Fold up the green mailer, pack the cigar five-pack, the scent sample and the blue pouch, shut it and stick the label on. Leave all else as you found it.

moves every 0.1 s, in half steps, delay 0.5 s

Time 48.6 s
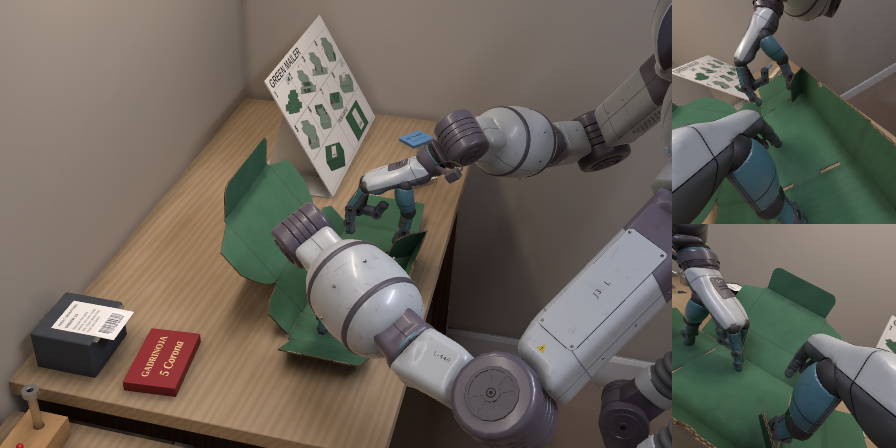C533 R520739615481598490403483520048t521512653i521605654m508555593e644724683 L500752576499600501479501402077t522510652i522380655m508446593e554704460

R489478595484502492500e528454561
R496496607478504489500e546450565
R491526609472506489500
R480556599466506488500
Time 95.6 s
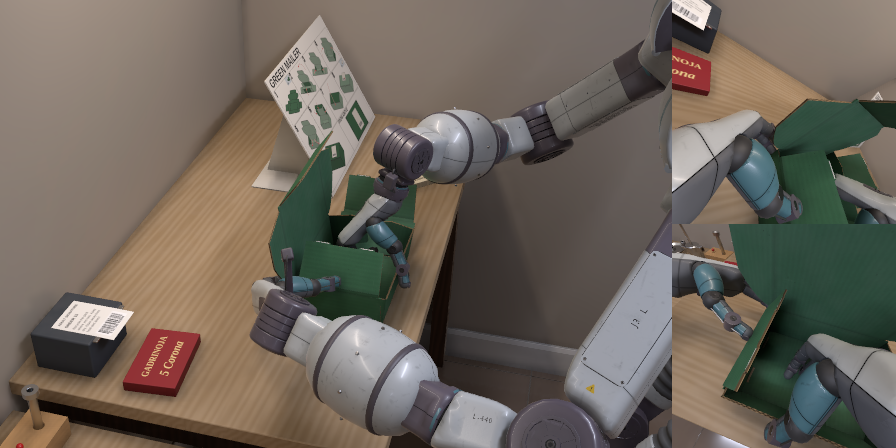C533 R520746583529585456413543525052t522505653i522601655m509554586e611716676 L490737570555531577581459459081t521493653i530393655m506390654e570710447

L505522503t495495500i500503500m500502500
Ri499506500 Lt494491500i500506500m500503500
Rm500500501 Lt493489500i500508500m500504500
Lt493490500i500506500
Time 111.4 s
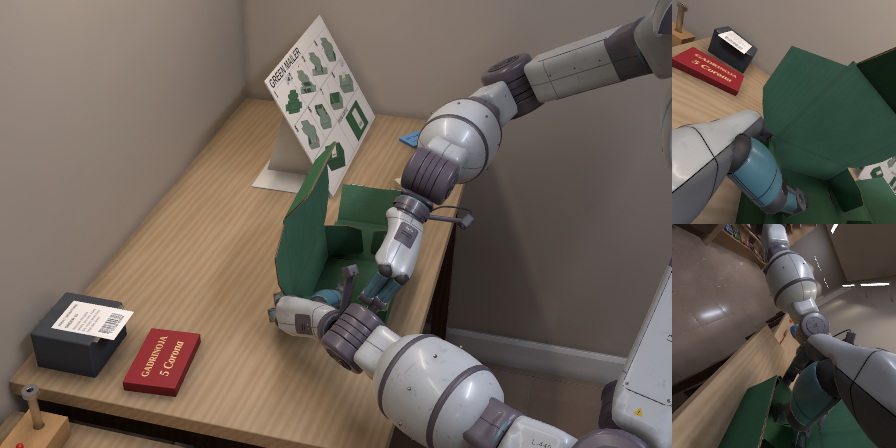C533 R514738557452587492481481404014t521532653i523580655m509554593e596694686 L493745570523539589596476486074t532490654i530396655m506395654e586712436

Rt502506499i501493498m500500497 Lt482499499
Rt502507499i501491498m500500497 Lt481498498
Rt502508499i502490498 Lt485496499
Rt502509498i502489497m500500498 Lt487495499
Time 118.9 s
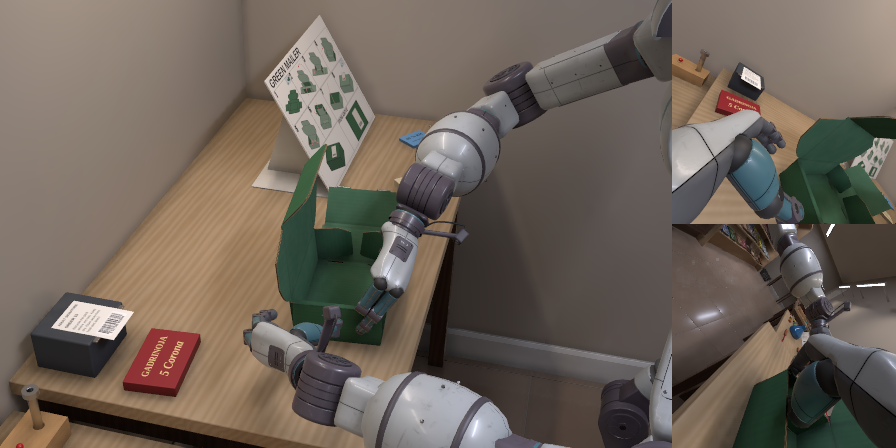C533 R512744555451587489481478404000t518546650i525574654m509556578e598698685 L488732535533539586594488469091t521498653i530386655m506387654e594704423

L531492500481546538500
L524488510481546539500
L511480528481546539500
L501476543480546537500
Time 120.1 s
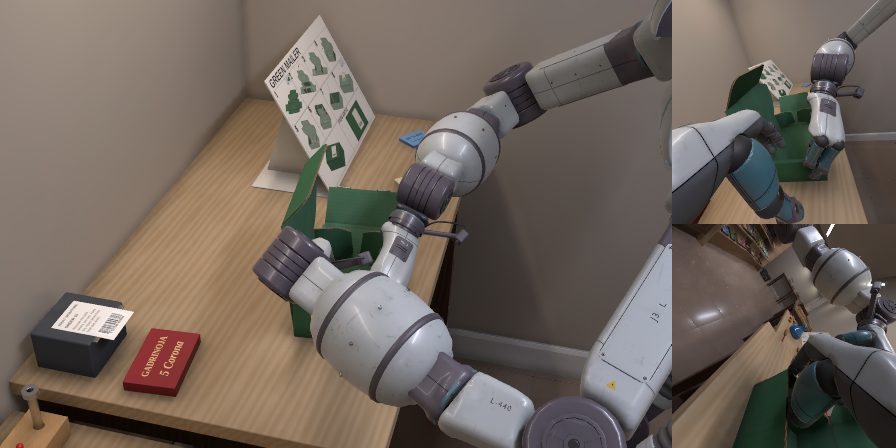C533 R512744555451587489481478404000t518546650i525574654m509556578e598698684 L501725543525596516513513402091t521498653i530386655m506387654e570697434

hold
hold
L500520496500496500500t500495500i500503500m500503500
L498536490500494500500t500493500i500505500m500505500
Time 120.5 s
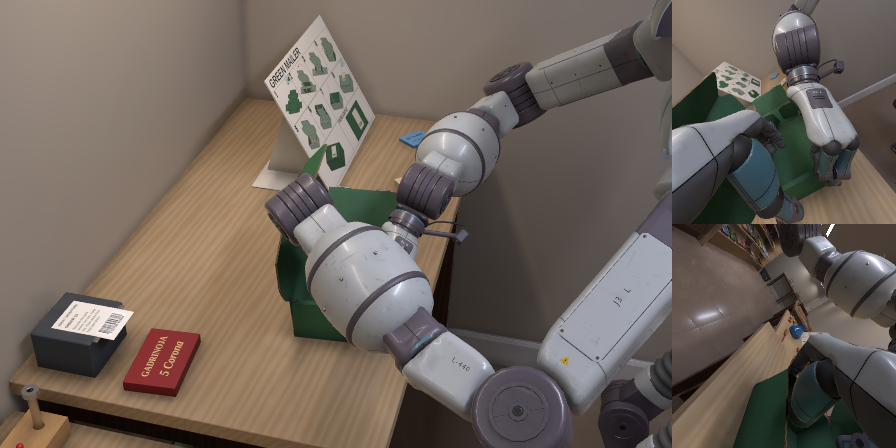C533 R512744555451587489481477404000t518546650i525574654m509556578e598698684 L500728559503600499483500402091t521498653i530386655m506387654e558698448

L498542486502494501500i500505500m500505500
L495538487501494503500t500494500i500505500m500505500
L497538492501494503500t500495500i500505500m500505500
L497534496t500495500i500505500m500505500
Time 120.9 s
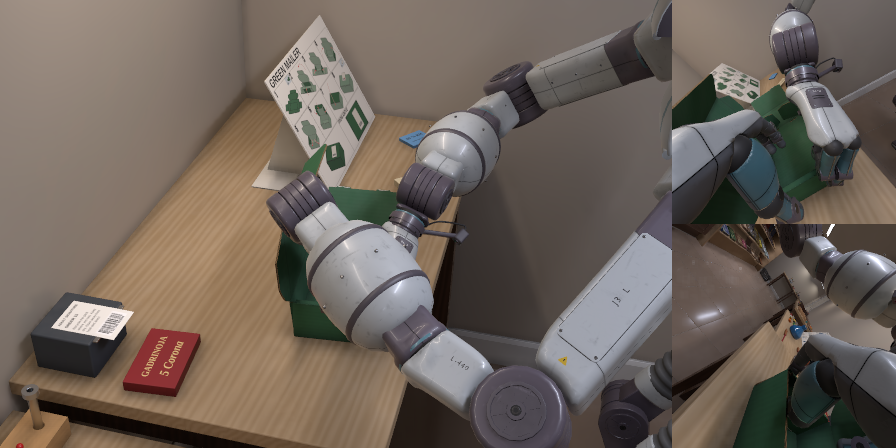C533 R512744555451587489481478404000t518546650i525574654m509556578e598698685 L500729559502600500483500402091t521498653i530386655m506387654e557698449

L498532499t500495500i500505500m500505500
L500530500t500496500i500505500m500505500
L500530500t500496500i500505500m500505500
L500530500t500496500i500505500m500505500
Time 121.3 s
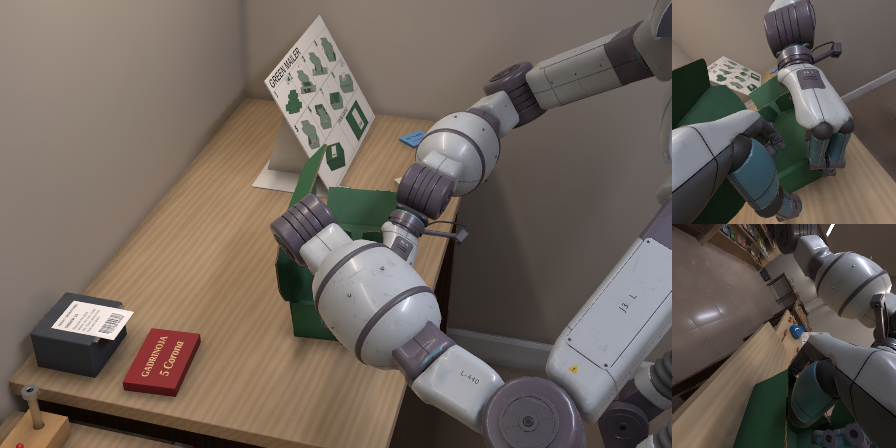C533 R512744555451587489481478404000t518546650i525574654m509556578e598698685 L500737556501600500487500401076t521490653i530393655m506393654e561701447

L500524500t500496500i500505500m500505500
L499518502t500496500i500505500m500505500
L497514501t500496500i500505500m500505500
L500512500i500505500m500505500
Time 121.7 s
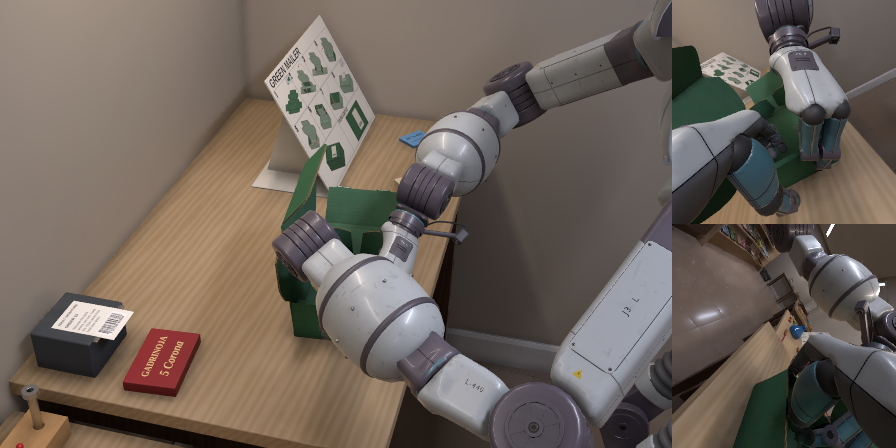C533 R512744555451587489481478404000t518546650i525574654m509556578e598698685 L500744556500600500488500401064t521484653i530399655m506399654e564703446

L500508500t500496500i500505500m500505500
Li500505500m500505500
Lt500496500i500505500m500505500
Lt500496500i500505500m500505500
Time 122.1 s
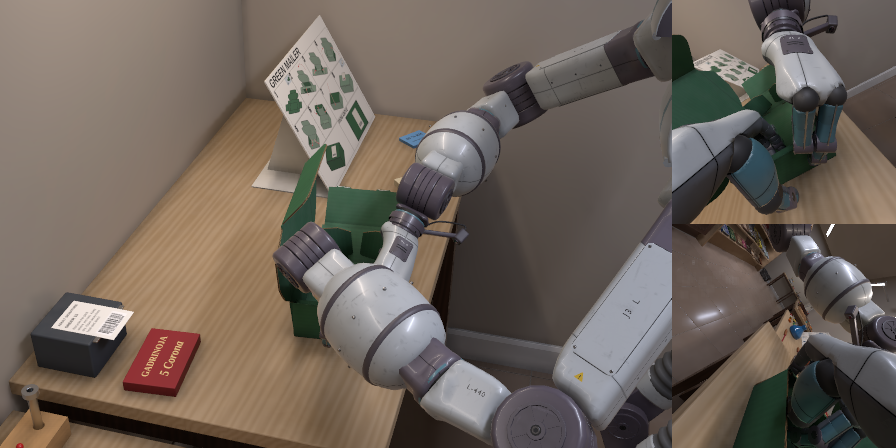C533 R512744555451587489481478404000t518546650i525574654m509556578e598698685 L500749556500600500488500401053t521480653i530406655m506406654e565704447

Lt500496500i500505500m500505500
Lt500496500i500505500m500505500
Lt500496500i500505500m500505500
Lt500496500i500505500m500505500
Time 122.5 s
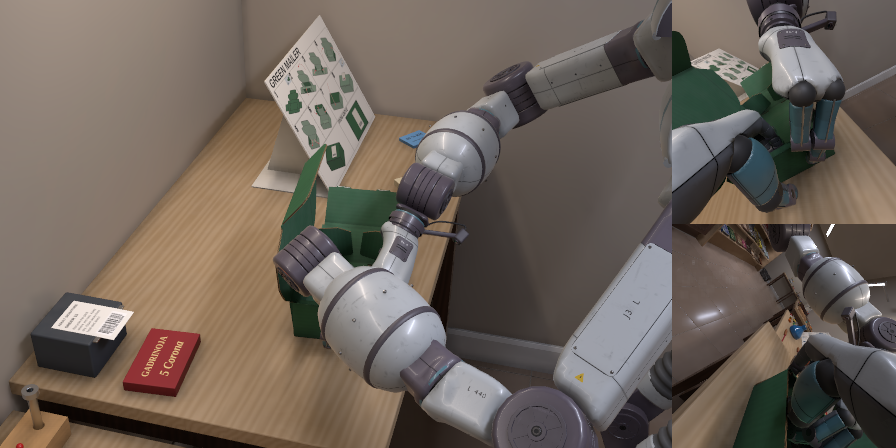C533 R512744555451587489481478404000t518546650i525574654m509556578e598698685 L500750556500600500488500401043t521476653i530412655m506412654e565705447

Lt500496500i500505500m500505500
Lt500496500i500505500m499500500
Lt500496500i500501500m500499500
L498502499t500496500
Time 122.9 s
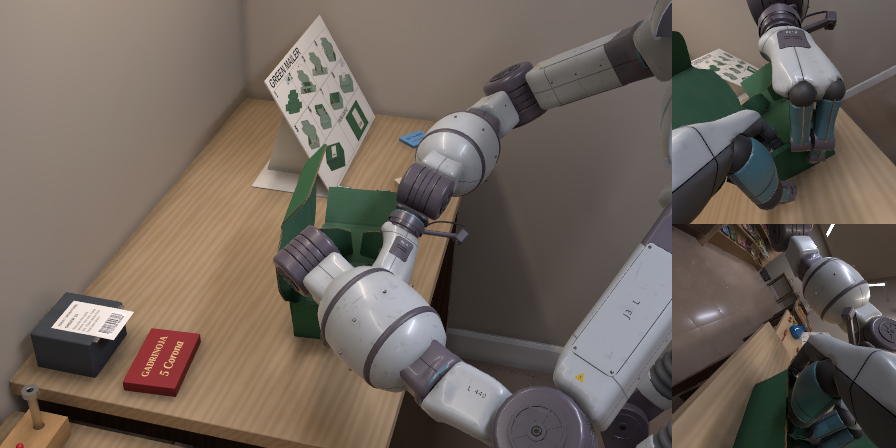C533 R512744555451587489481478404000t518546650i525574654m509556578e598698685 L500750556500600500488500401032t521471653i530418655m506418654e565705447

Lt500496500
Lt500496500
Lt500496500
Lt500496500
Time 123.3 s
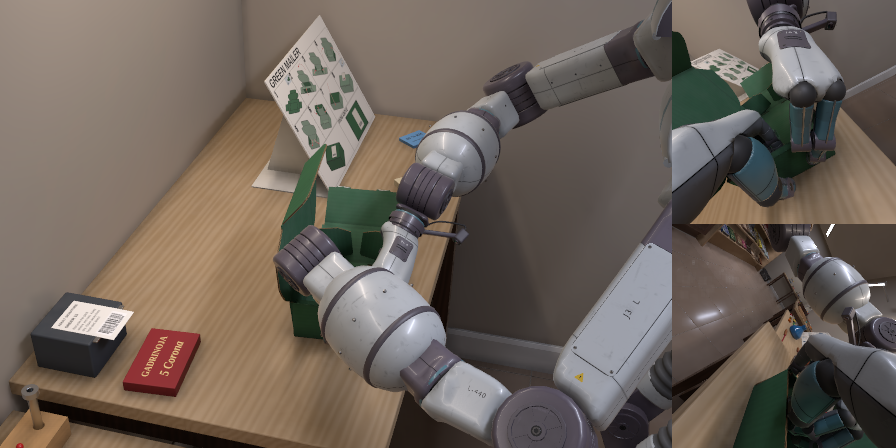C533 R512744555451587489481477404000t518546650i525574654m509556578e598698685 L500750556500600500488500401024t522466653i530423655m506421655e565705447

Lt500496500
Lt500499500
Lt500495498i500506498m500503499
Lt501485495i500512496m500507497
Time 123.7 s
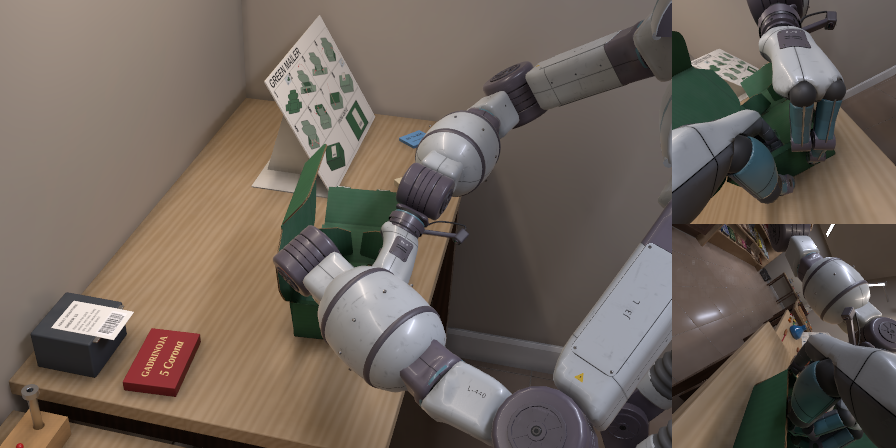C533 R512744555451587489481477404000t518546650i525574654m509556578e598698685 L500750556500600500488500401020t522461653i530422655m506420655e565705447

Lt502477491i499518494m500509496
Lt502477492m500508497
Rt503515495i502480492
Lm500504499
Li500513495m500505498
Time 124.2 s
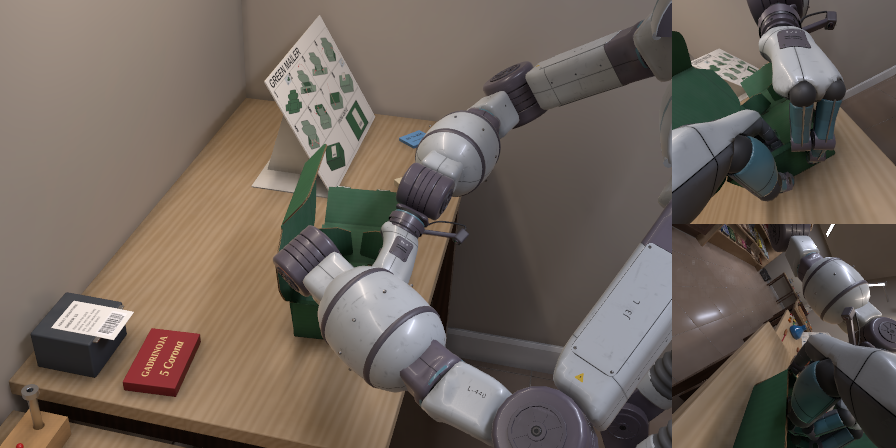C533 R512744555451587489481477404000t518546650i525574654m509556578e598698685 L500750556500600500488500401016t522458653i530423655m506421655e565705447

Lt502482493m500506498
hold
L497498501
hold
hold
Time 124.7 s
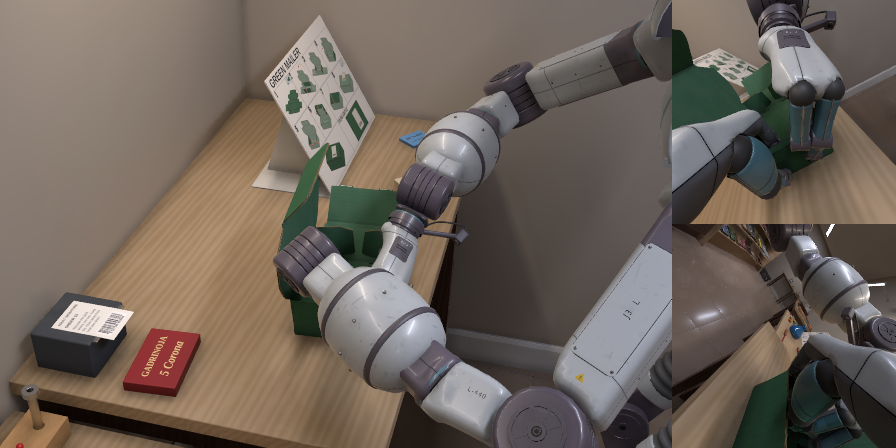C533 R512744555452587489481477404000t518548650i524570653m509556578e598698685 L500750556500600500488500401004t522452651i529429653m506427653e565705447

R499514502 L499500502
R500520500
R500524500 L499504502
R500530500t506514496i504479492
R497536501
R497542501
R497548501 L497504501
R497552501
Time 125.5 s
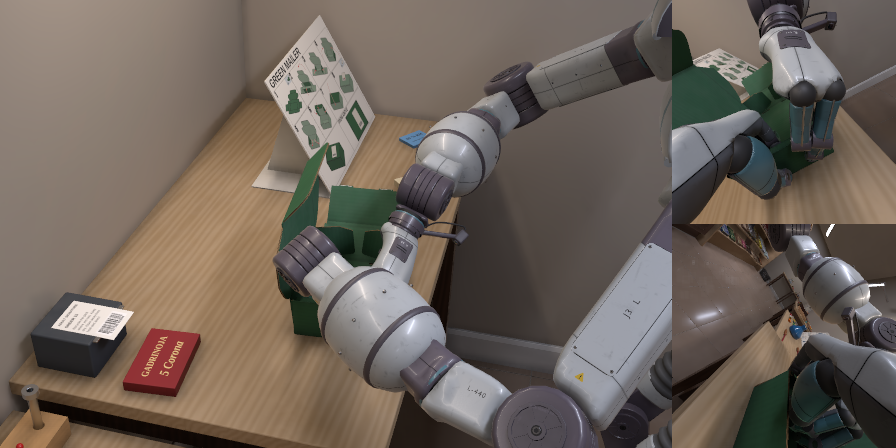C533 R512744555451587489481477405000t518548650i524570653m509556578e598698685 L500750556500600500488500401004t522452651i529429653m506427653e565705447

hold
L497504501i500513496m501507497
hold
hold
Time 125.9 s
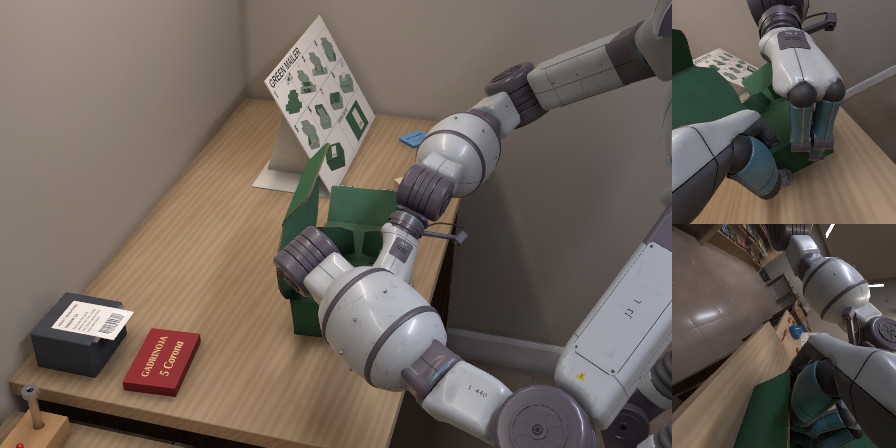C533 R512745555451586489481477405000t518548650i526570654m509557577e598698684 L500750556500600500488500401004t521452651i529429653m506427653e565705447

L496504500
hold
hold
hold
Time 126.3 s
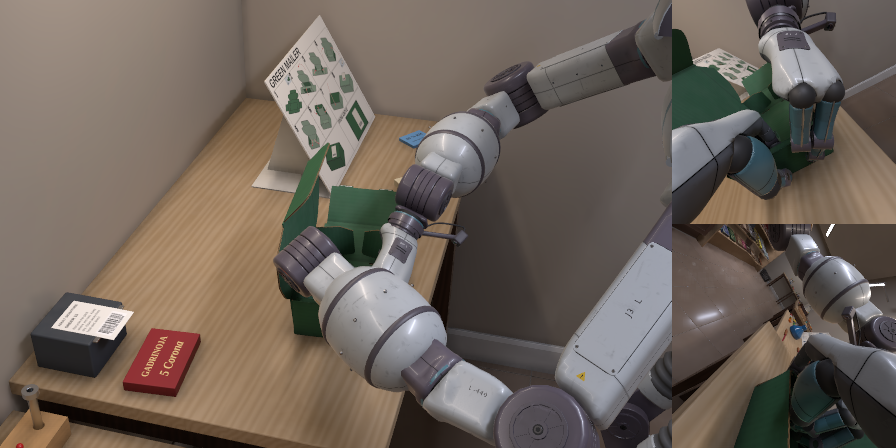C533 R512745555452587489481477404000t518547650i526570654m509557577e597698684 L500750556500600500488500401004t521452651i530429654m506427653e565705447

L496504500
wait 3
R497548501t505514496 Lt502483494
R497536501t503507498i501490496m500500501 Lt501492498i500506498m500503499
R497522501t500499500i500499500 L497502501t500501500i500499500m500499500
R497512501i500501500
R497504501 L498502499i500499500m500499500
R497500501t500499500 L500500500t500500499i500499500m500499500
R497496501t501498500i500501500 L500498500t500501500i500499500m500498500
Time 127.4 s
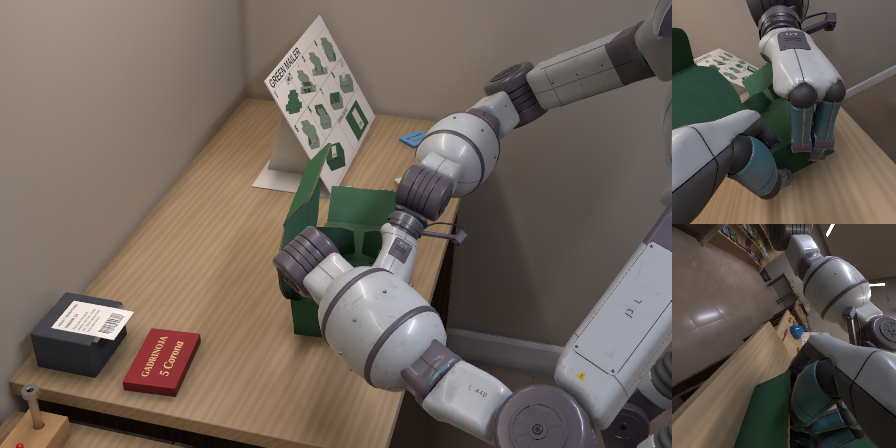C533 R512745555452587489481477404000t518547650i526570654m509557577e597698684 L500750556500600500488500401004t522452651i530429654m506427653e565705447

R500478500t501493501i499507500m500499502 Lt500506500i500494500m500495500
R504460500t503488502i498511500m500499507 L500496500t500512501i500490500m500491500
R507442499t503490502 L502484501t500515501i500487500m500488501
R508434506t502494502m500500507 L502470501t500515501i500488500m500487501
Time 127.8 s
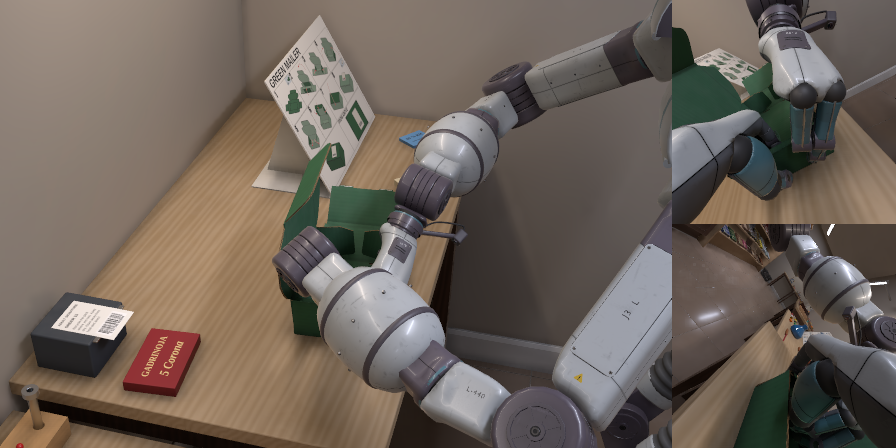C533 R512745555452587490481478404000t517546650i525572654m509557577e597698684 L499750556500600500488500401008t522454652i530427654m506425653e565705447

R514434536499500497500i499501501m500500507 L502456501t500513501i500489500m500488501
R519444565m500499506 L502448501t500512501i500489500m500489500
R518454589498498495500m500500503 L501440503t500512500i500489500m500489500
R515464601498496495500m500500502 L502438501499498497500t500512500i500489500m500489500
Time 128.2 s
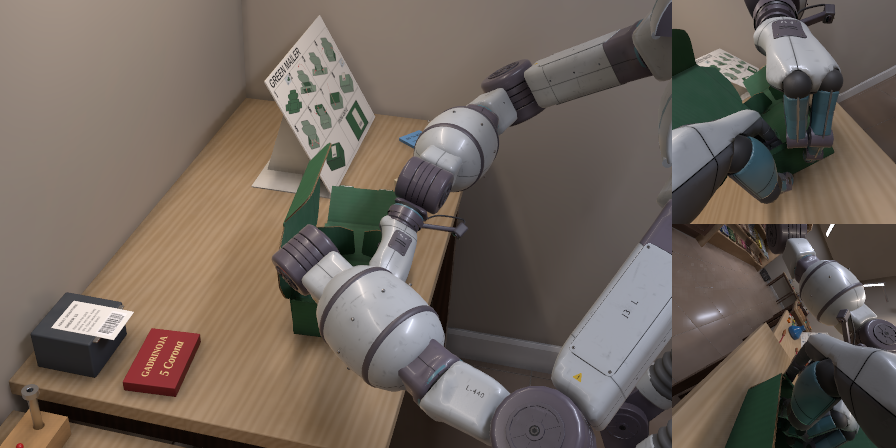C533 R512740556452587489481478404008t519539651i524579654m509556580e597696685 L499749556500600500488500401019t522460652i530421654m506420653e565705447

R505476607498496495500m500500502e552422575 L505450503497484492500t500511500i500490500m500490500
R499486611498498495500 L511464505497470487500m500494500
R494488613498498495500m500499501 L518476509497456483500m500498500
R495492614499498493500 L523486511494446479500
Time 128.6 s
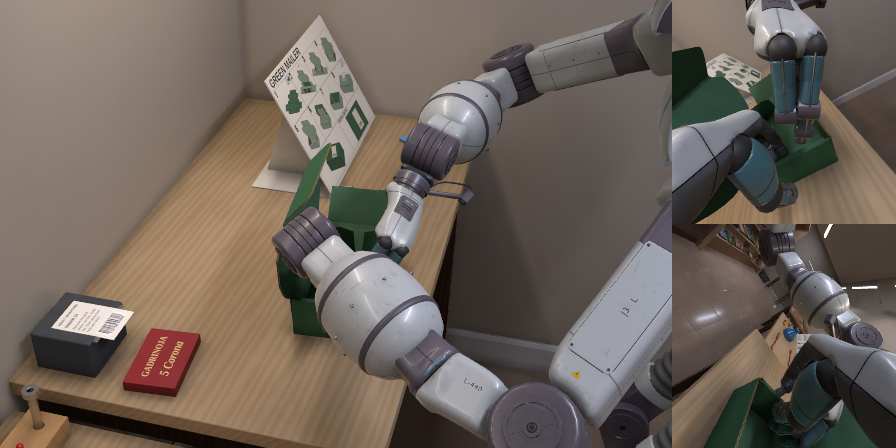C533 R514726563452587489481477405016t521533653i523583655m509555590e598688693 L499740556500600501488501401052t521478653i530406654m506404655e563702446

R494490613499498493500 L524488514494440477500
R494488613498496495500 L523488516495440478500
R494490613498496495500 L526492524495440478500
R492494612498498495500e548480524 L529494532495440478500
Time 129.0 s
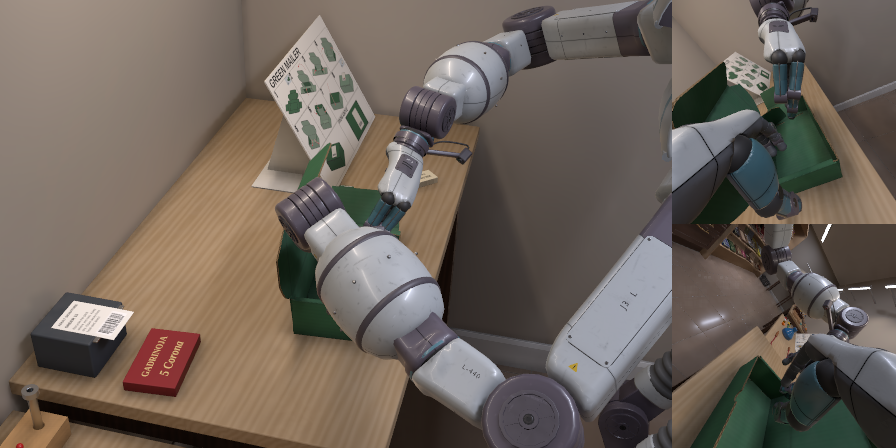C533 R516719585455588487482477404016t521533653i523583655m509555592e610672709 L501728557505600500500500400078t521491653i530393654m506391654e561699445

R487502612 L532496540495442478500
R481506611500498496500 L531498542494442477500
R479510610500498496500 L532496545494440477500
R480510604e518496504 L532498543494440477500
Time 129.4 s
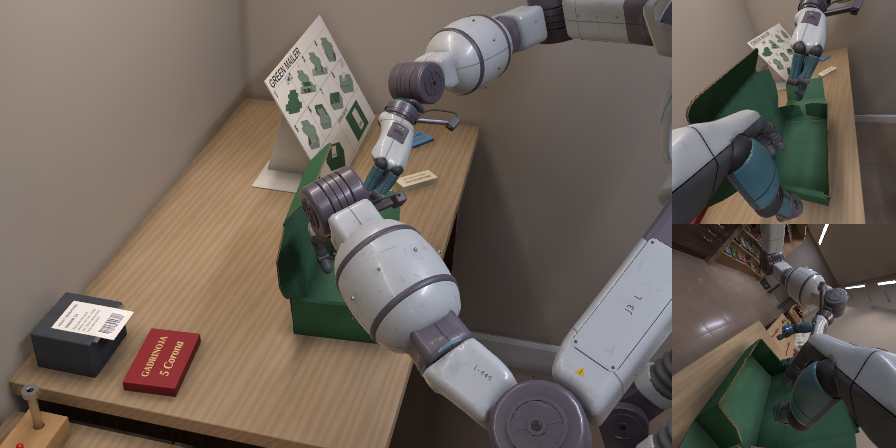C533 R515716610458590485483476404015t521533653i523583655m509554592e623663718 L507725560521598501541492409080t521492653i530392654m506391655e563700444

R489508564501500498500 L532498543493442479500
R497502521 L532504540494444479500
R501504498 L526536528496458485500
R499500497 L514568516497476492500
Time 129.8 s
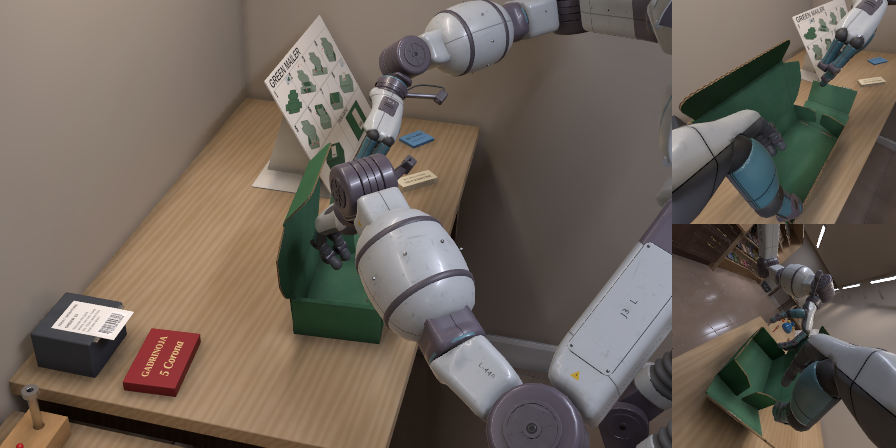C533 R513715634461591483484475404015t521533653i523583655m509554592e633661722 L514723568535593510574479436080t521492653i530392654m506391655e563705450

L508586506497490496500
L508588502
L509572500
L508550497
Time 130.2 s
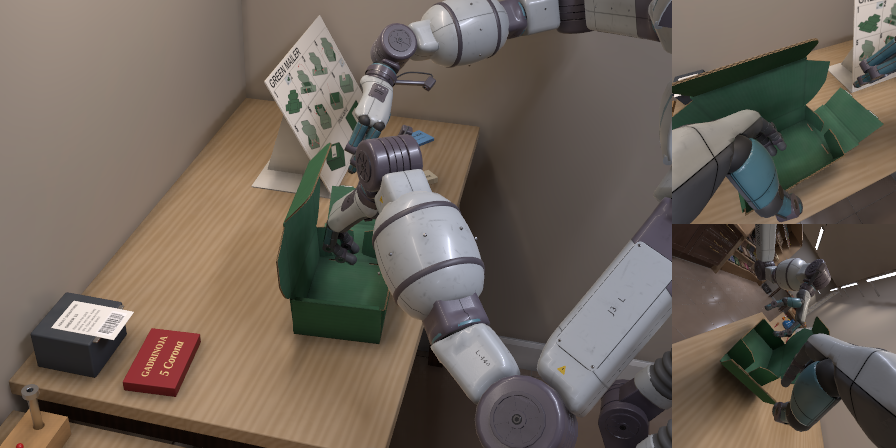C533 R511717649463591482485475404015t521533653i523583655m509554592e635661723 L521723578542587524590464475080t521492653i530392654m506391655e563712461

L507536499
L505530498
L507524499
L507520499500500496500m498496502
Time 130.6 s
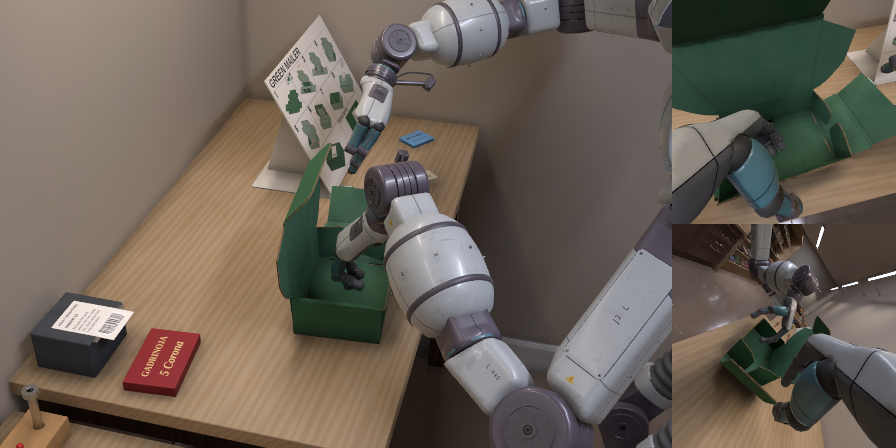C533 R510717649463591483484476404015t521533653i523583655m509554592e635661723 L524739580543586528590459486080t521492653i530392654m506391655e570719462

Lm497495503
Lm497494503
R498504504496500500500 Lm497493503
R504524520479500503500 Lm496492504
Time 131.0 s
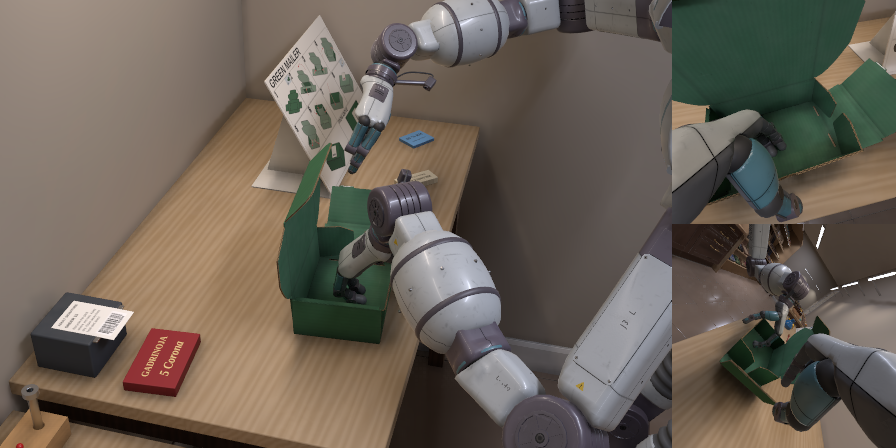C533 R511716649462591483484476404015t521533653i523583655m509554592e635661723 L524746580541587528591461486078t521492653i530392654m507395653e574721461

R509546536459502507500 Lm496491504
R508564538452502507500 Lm496490504
R503574526454502508500e522584473 Lm496489504
R497570501458502508500e510588465 Lm496489504
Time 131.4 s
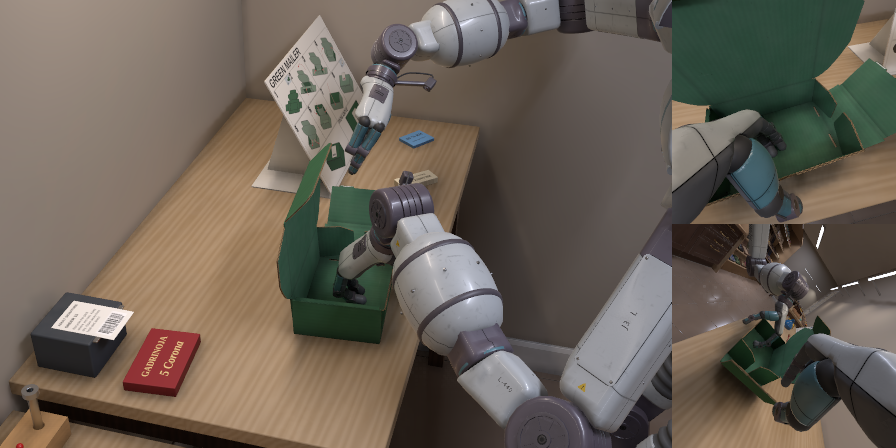C533 R511717649463591483484476404015t521533653i523583655m509554592e635661723 L524747580540587528591462485078t521492653i530392654m507396652e574721460

R492554480465502507500e503592457 Lm496488503
R490540466471502506500e501588452 Lm496487503
R491530460475500506500e498582450 Lm496486503
R490522457478500505500e498576450 Lm496486503
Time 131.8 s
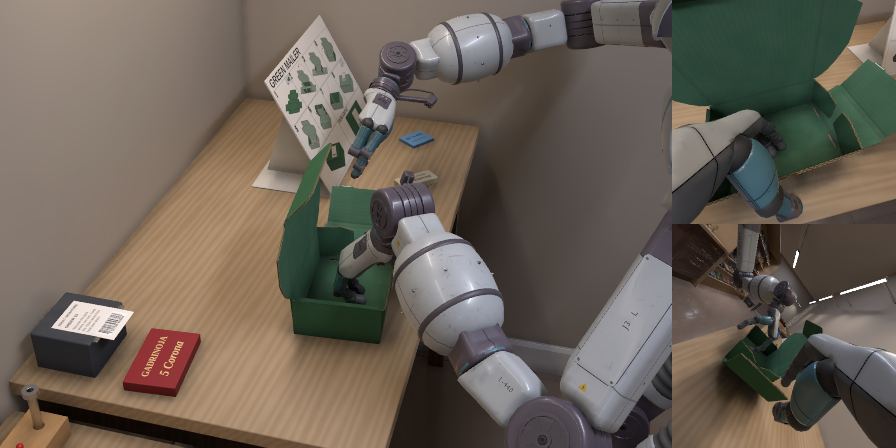C533 R512725654459583462485453413015t521533653i523583655m509554592e641672721 L524746580540587528592463485078t521492653i530392654m506395653e574721460

R489516454481500502500i500501500e498570450 Lm496485503
R489510454486500502500t501500500e501560453 Lm496485503
R492506454490500502500e501550456 Lm496484503
R491502455493502501500e503542462 Lm496483502
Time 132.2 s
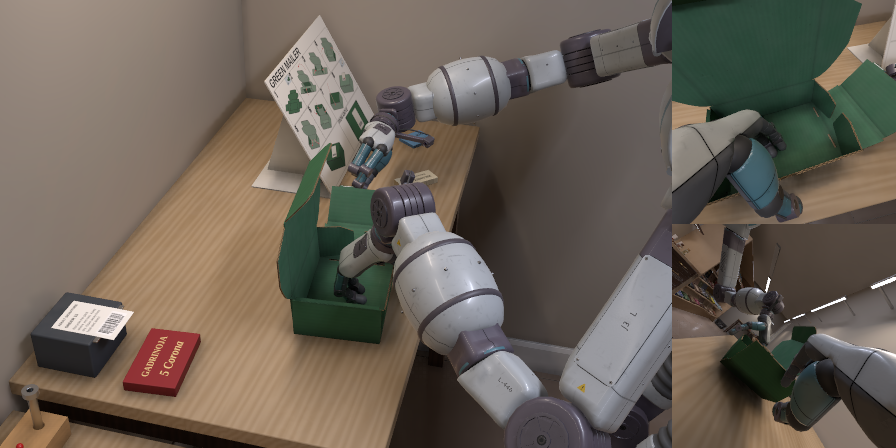C533 R511736650455568442487430429015t521533653i523583655m509554592e642691712 L524746580540587528592463485078t521492653i530392654m506395654e574721460

R491498455e501536467
R493496456500500500500e498526477 Lm496482502
R491488460
R489486459504500500500i500500499 Lm496482502
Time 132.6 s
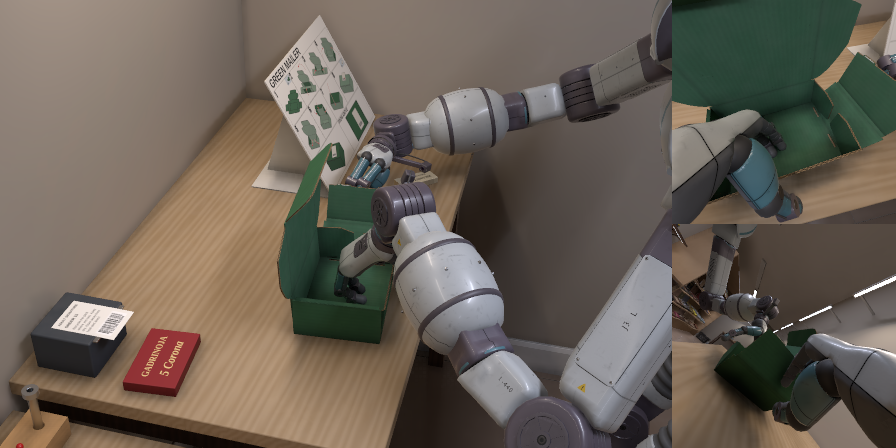C533 R510739640454557432490421440015t521533653i523583655m509554592e642706701 L524746580540587528592463485078t521492653i530392654m506395654e574721460

R490484457507500499500 Lm496481502
R491486455518500495500i499502500
R490492453532500494500 Lm496480502
R491506451546500492500i499504501e460430549
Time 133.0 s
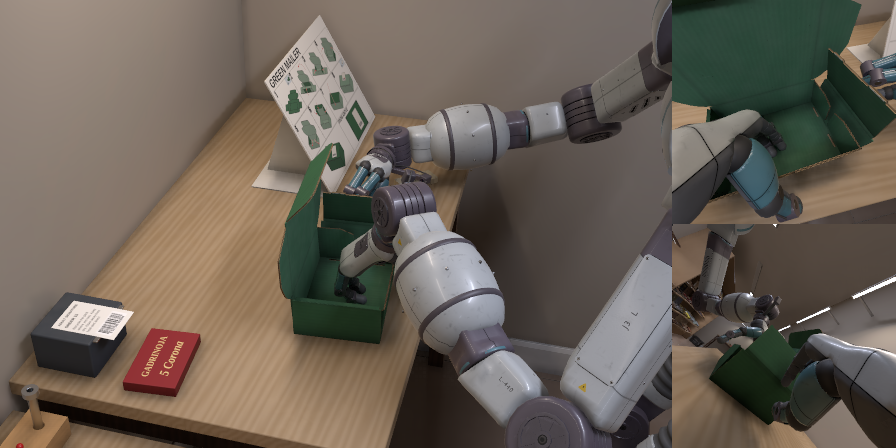C533 R509739631453555431490419442016t521533653i523584655m509554592e642713694 L524746580540587528592463485079t521492653i530392654m506394654e574721460

R491520460556500490500i499502501e448410557
R493530474559500489500e439406548 Lm496480501
R495536482557500488500t500501500i500499500
R495528491542500492500t501505499i501494498m500500499 Lm496479501
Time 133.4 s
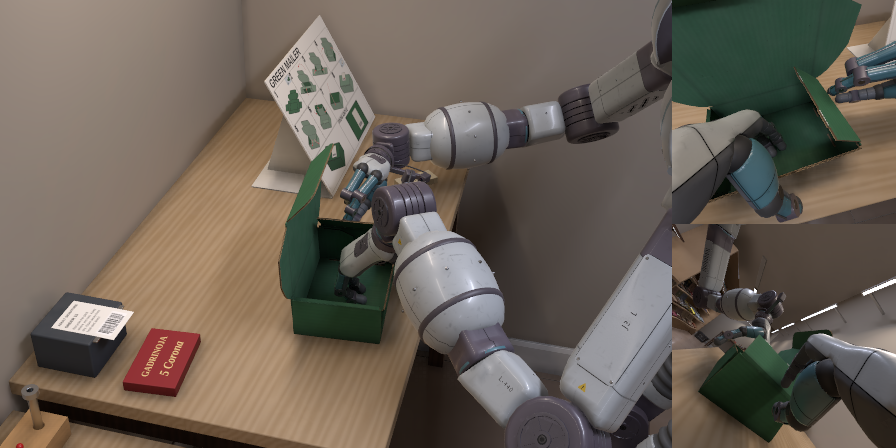C533 R507735622454560435489423437014t521533653i523581653m509554592e640712695 L524746580540587528592463485079t521492653i530392654m506394654e574721460

R495514497t501506499i501493498m500500496
Rt501506499
Rt501506499m500500496 L503524499m496478502
R497506501m500500496
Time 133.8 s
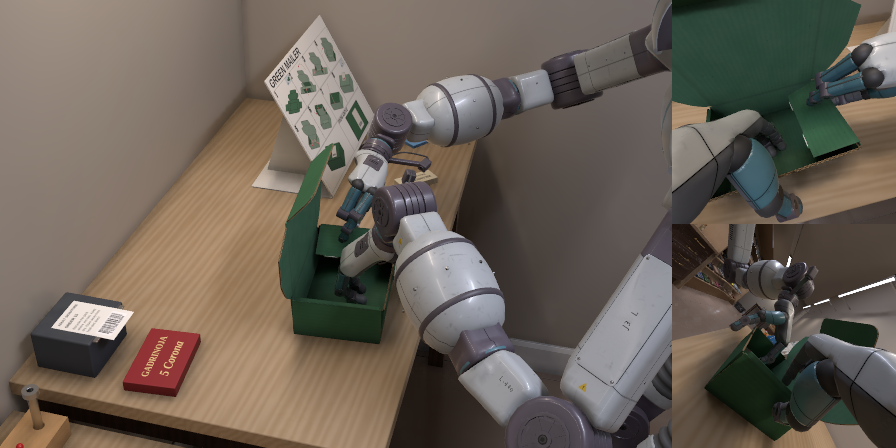C533 R506739615459583463484453413018t521532653i522587655m509554592e629695706 L525746580540587528592463485079t521492653i530392654m506393654e574721460

Rt502506499i501496499m500500496
Rt502506499i501495499m500500497
Rt502507499i501494499m500500497 Lm496478501
R497506501t502508499i500493499m500500499 Lm496477501
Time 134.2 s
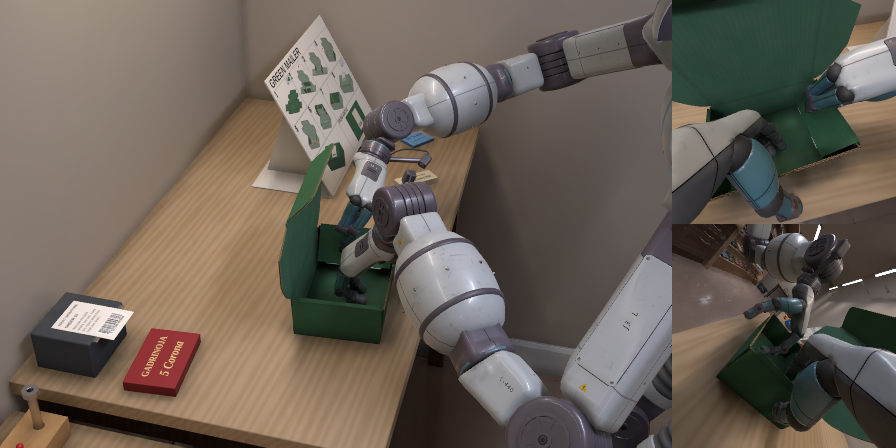C533 R506742614461590479483471406015t521534653i523583654m509554589e623688708 L525746580540587528592463485079t521492653i530392654m506393654e574721460

R499508502t503509498i501493499
R501510503t503510498i501492499
R501512503t503511498i501492498
R500514500t503511498i501491498
